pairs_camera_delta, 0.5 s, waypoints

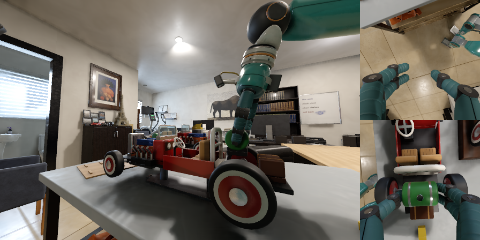R 127 34 260, -22 97 6, 50 6 86, 53, tips 0 -35 145, 12 35 147, -12 35 147. L -386 -52 159, 0 100 -7, 63 -5 -78, 39, tips 0 29 145, 12 -28 147, -12 -28 146. Base. Camera 153, 0 -100 7

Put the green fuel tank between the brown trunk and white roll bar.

R: position x=+0 y=+19 z=-1 rotation rx=+0.1 ry=+0.0 rz=+0.1 grip=-14 thumb thumb_x=+0 thumb_y=+17 thumb_z=-4 index index_x=+0 index_y=-13 index_z=-2 middle middle_x=+0 middle_y=-13 middle_z=-2 | L: position x=+0 y=+0 z=+0 rotation rx=+0.0 ry=+0.0 rz=-0.1 grip=+1 thumb thumb_x=+0 thumb_y=+0 thumb_z=+0 index index_x=+0 index_y=+0 index_z=+0 middle middle_x=+0 middle_y=+0 middle_z=+0 | base forward=+0 left=+0 turn_left=+0.0
